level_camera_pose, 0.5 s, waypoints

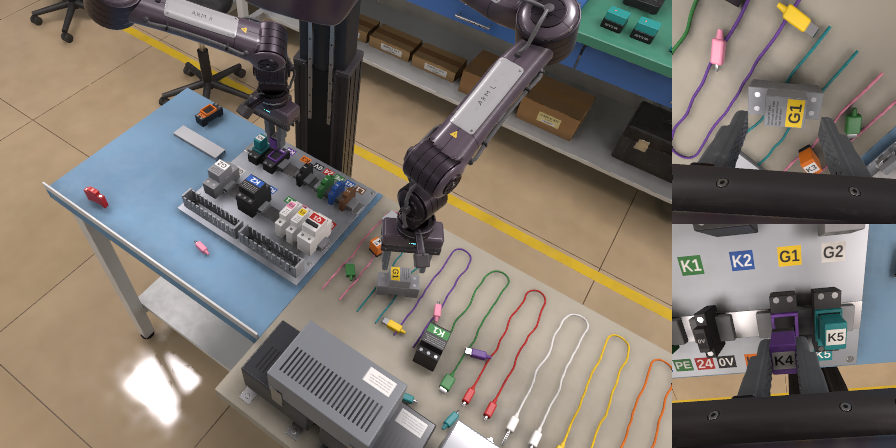R -104 917 942, 0 100 0, -82 0 58, 20. L 175 912 594, -1 100 -1, -100 -1 7, 64. Base. Camera 1813, 3 80 60, 100 -4 0
R474729486500600500418500558020 L544728398499600499400499507064 B500500500

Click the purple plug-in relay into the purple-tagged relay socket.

R473733485500600500418500558000
